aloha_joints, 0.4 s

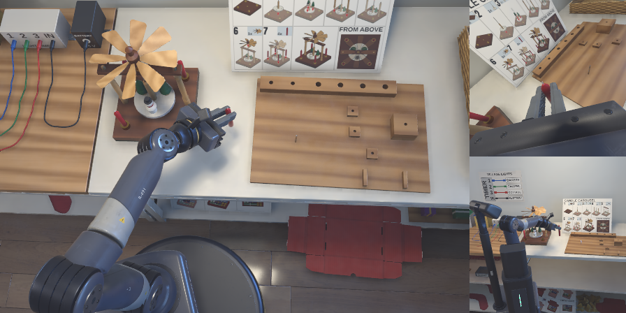R joints 35 1 105 -51 29 62, 385 -334 154, 39 -75 -53, -88 -47 1, 12. Torso joints 273. Base. Camera -93 -292 1156, 34 -3 -94, -27 -96 -7
[0.616, 0.013, 1.833, -0.896, 0.514, 1.081, 0.11, 0.273, 0.000, 0.000, 0.000]

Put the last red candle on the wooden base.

[0.309, -0.081, 1.947, -1.040, 0.707, 1.350, 0.07, 0.273, 0.000, 0.000, 0.000]
